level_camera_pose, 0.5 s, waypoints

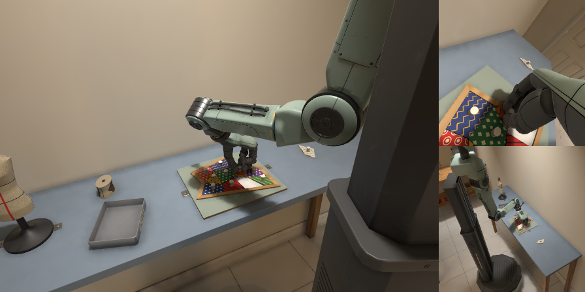R 40 516 734, 0 100 1, 88 -1 47, 5, tips 19 43 149, 31 65 150, 8 70 150, -13 49 77. Base. Camera 552, -2 51 86, 100 5 0
R510629434500600501588499547005t500500500i500500500m500500500r500500500 B500500500

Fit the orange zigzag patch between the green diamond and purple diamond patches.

R510629434500600500588500547020t501492500i501511500m500507500r500499500
